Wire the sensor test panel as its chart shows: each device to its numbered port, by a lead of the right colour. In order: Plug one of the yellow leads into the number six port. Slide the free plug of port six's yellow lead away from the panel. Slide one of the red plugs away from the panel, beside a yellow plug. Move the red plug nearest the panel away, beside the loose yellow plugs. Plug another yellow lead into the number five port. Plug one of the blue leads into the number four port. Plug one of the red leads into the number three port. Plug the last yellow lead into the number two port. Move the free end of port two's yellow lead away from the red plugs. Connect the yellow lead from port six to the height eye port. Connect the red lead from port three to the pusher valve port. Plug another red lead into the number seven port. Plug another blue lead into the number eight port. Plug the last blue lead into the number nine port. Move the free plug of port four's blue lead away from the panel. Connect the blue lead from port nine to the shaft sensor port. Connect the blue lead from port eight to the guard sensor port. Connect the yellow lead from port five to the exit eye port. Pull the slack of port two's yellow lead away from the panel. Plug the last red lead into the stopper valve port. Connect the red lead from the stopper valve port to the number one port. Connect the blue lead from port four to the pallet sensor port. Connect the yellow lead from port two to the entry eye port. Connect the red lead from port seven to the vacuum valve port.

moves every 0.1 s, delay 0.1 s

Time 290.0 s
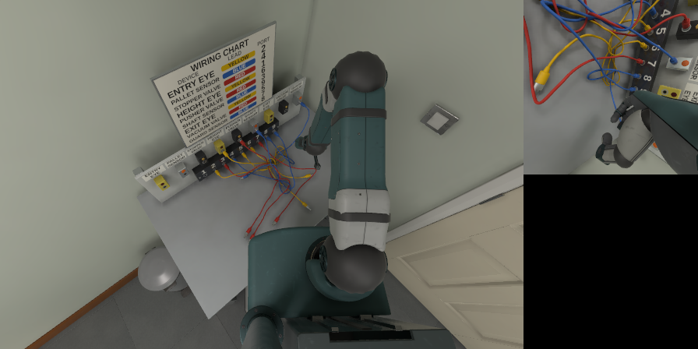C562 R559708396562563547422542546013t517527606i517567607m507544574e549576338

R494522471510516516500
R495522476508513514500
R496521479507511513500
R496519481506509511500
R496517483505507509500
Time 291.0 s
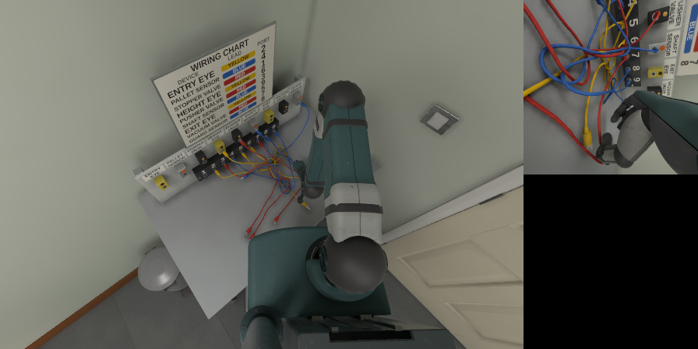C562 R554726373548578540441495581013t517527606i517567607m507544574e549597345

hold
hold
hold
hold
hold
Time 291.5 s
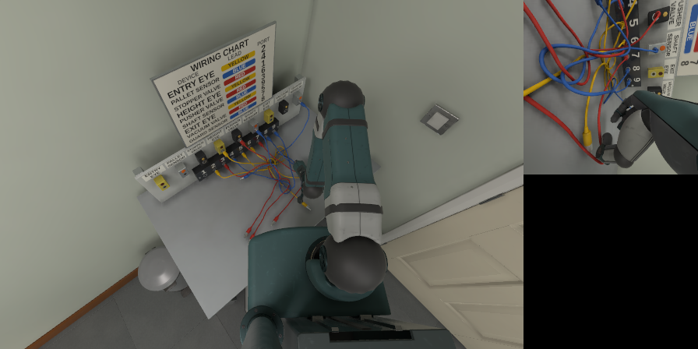C562 R554726373548578540441495581013t517527606i517567607m507544574e549597346

hold
hold
hold
hold
hold
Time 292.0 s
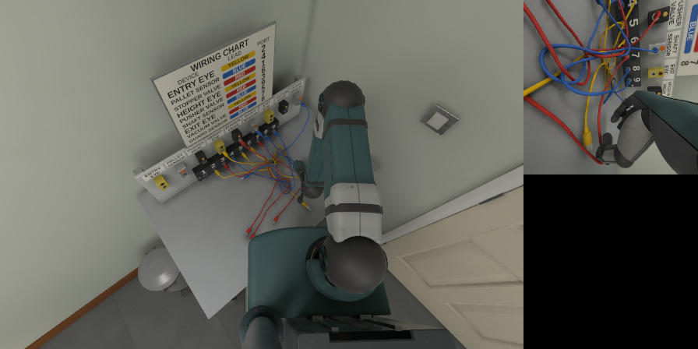C562 R554726373548578540441495581013t517527606i517567607m507544574e549597346

hold
R503505500500501500500t500501500i500499500
R506511500500502500500t501504499i501496499m500500499
R508515500499503501500t500501500i500499500m499500500
R509516500499503501500t501505499i501496499m500500498
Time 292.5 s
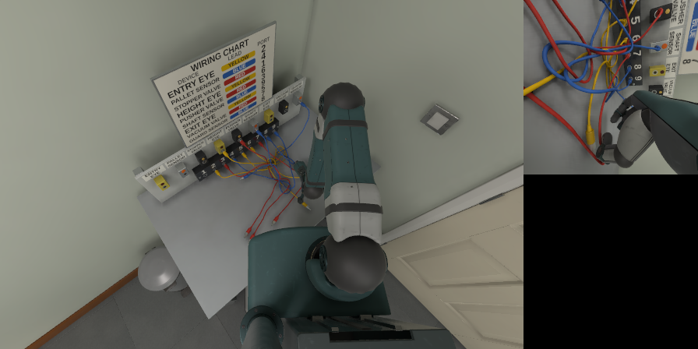C562 R556728373549578540442495581011t517529606i518566607m507544574e550599346

R506516500t500500501i500499500m500500501
R503514501t500503499i500495499m500500498
R500511501t500498501i500501501m500500502
R499508501i500502501
R499505501t500497501i499503501m500500502
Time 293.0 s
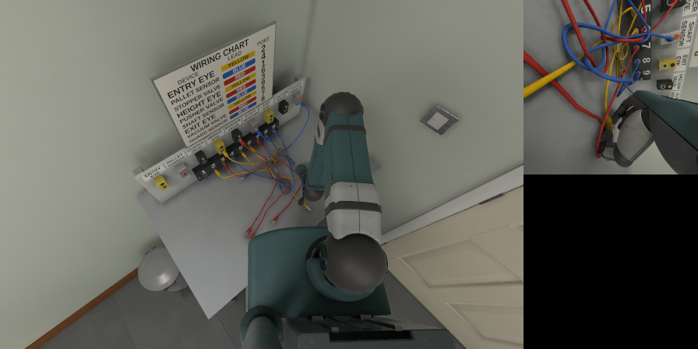C562 R558736374549579538445495583006t518532606i518562607m506544573e552607347

hold
R500502501
Rt501498502
Rt501497502
Rt501503502i500496501
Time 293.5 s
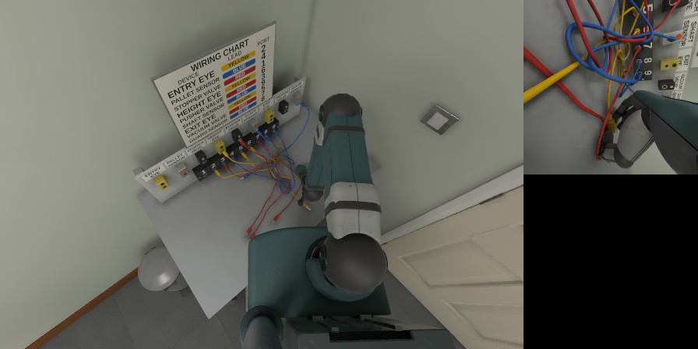C562 R558737374549579537444495583009t517530605i518565607m506543574e552607347

Rt501503501
R500501500i501495500
R500501500t501503501i501494500
Rt501503500i500500499
R500501500
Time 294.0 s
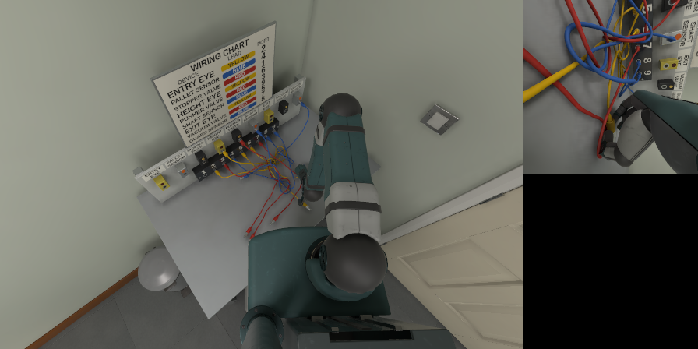C562 R558737374549579538445495583005t517532606i518562608m506543574e552607347

Rt501500499i500496499
Rt502504497i502492497m500500497
Rt502507496i502489495
R499500499t502509496i502490495m500500497
R497500497500499500500m500500497
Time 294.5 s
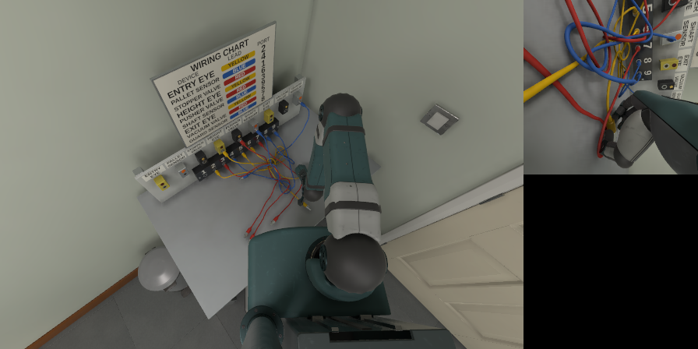C562 R558737374549579538444495583003t517534605i519559607m506544572e552607347

R493499495500498500500m500500497
R489497493500497500500t501506498i501493498m500500497
R489493493t501505498i501494498m500500497
R491488494500498500500t500503498i500495498m500500497
R495486497t500504498m500500497
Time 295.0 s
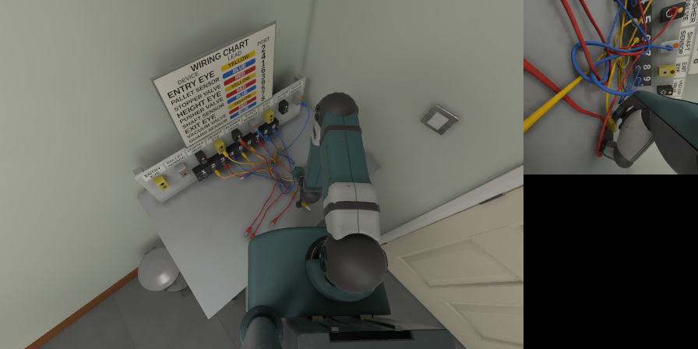C562 R554735371548579539442495581002t518534606i519558608m506544568e549606347

R498486499m500500497
R499491499500500500500m500501498
hold
hold
hold
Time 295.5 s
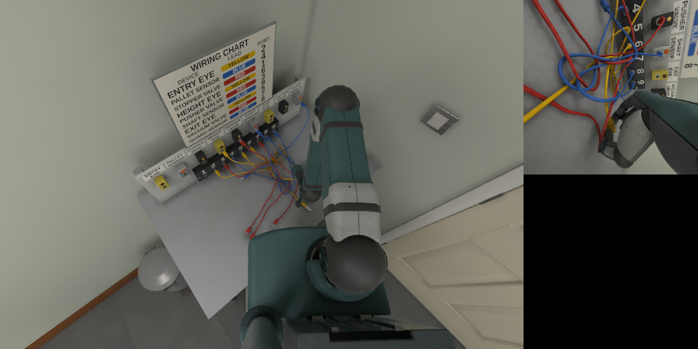C562 R552730370547579540441495580003t517534606i518559608m506544564e548601346

hold
hold
hold
R504490504498496494500
R507479508496492489500
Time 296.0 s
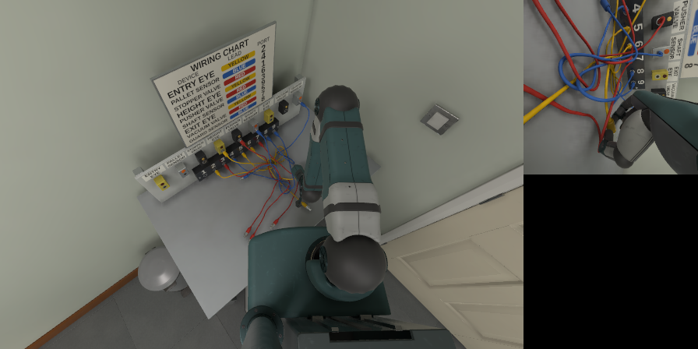C562 R552730370547579540441495580003t517534606i518559608m506545564e548601346

R508471512494488484500t501505498i501494498m500501499
R507468516492484481500t501504498
R504467520491481480500t501505498
R500468523491479479500t500506497i501493496
R495470525491476479500t500507497i501492496
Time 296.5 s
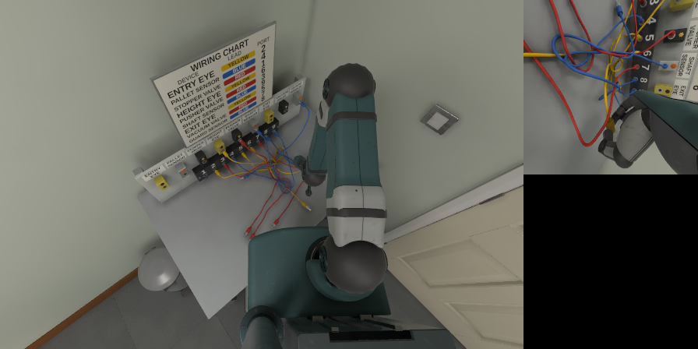C562 R556715378559568545425524562004t518533606i518558608m506545563e548582341

R492472527491475479500t501508496i502491495
R488474527491474480500t501509495
R485475528491473481500t501510495i502490495
R481477528492472482500
R479480527493472483500
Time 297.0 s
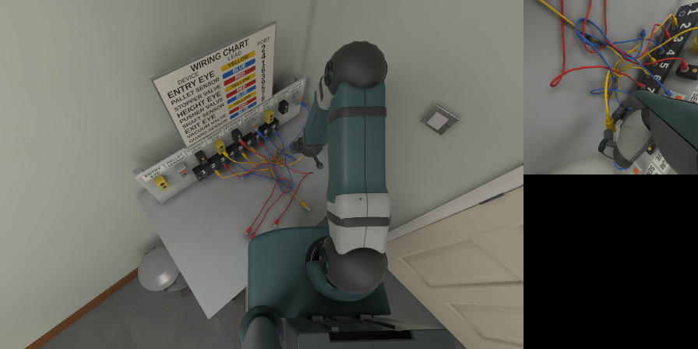C562 R552701391557555561421557523003t518534606i519558608m506546563e544567333

R477483526493472484500
R476485526493473485500
R474492524495476488500
R473500522496480491500
R473509518497485494500
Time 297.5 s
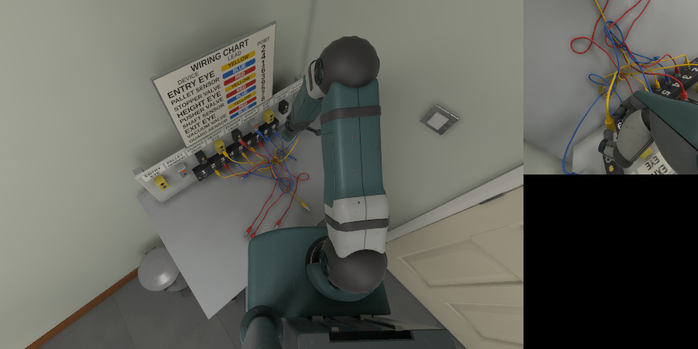C562 R539691406537549579443579478003t518534606i519558608m506546563e538565331

R474514516498489496500
R477515513499492498500t501508496i502491495
R481515510500495499500t501505498i501494497
R485513507500497500500t500504498i500495498
R489510504500498500500
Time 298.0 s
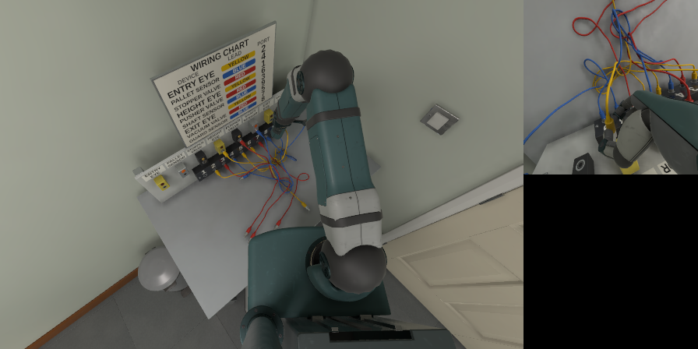C562 R525698416522550584457582462003t518534606i519558608m506546563e532574336

R494505502
hold
hold
hold
R497500504499497499500
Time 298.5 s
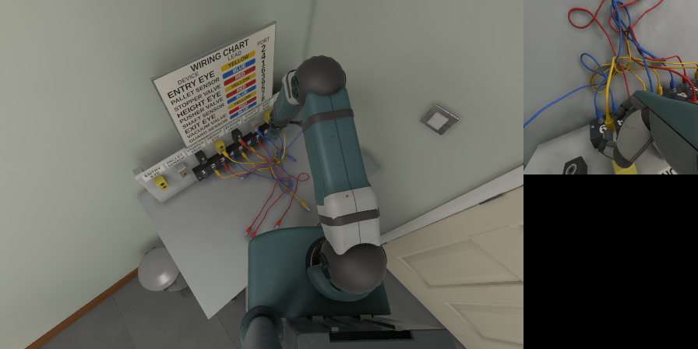C562 R522701417520550584458582462003t518534606i518558608m506546563e530577337

R494500507498494497500
R493500509497493496500
R493500509497493497500
R494500508
R495500507
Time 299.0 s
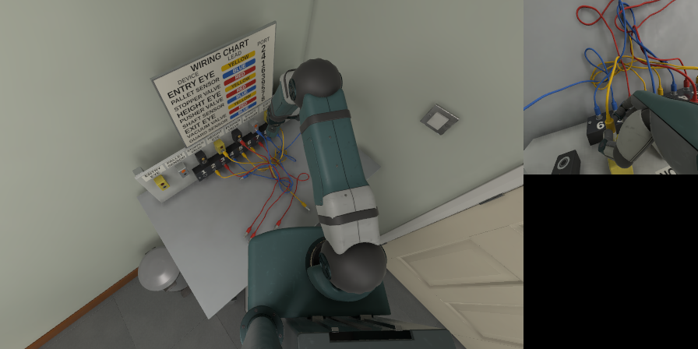C562 R519701420515552584466583455003t518534606i518558608m506546563e529579338

R496500506
R496499505t500505498i501494497
R497499504t500506497i502493496
R498500503t500507497i502492496
Rt499508497
